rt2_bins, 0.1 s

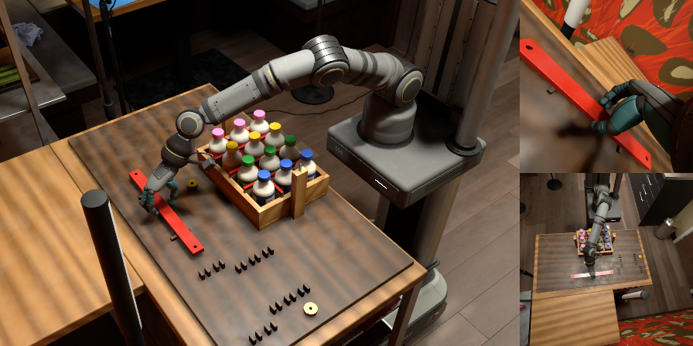R 658 -119 43, 0 0 -100, 100 1 0, 33, tips 13 16 104, 20 62 105, 6 62 105. Base. Camera 994 734 977, -43 -59 -68, -81 58 0

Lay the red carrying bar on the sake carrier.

0 128 128 128 128 128 128 176 128 129 128 128 127 128 128 127 128 128 128 128
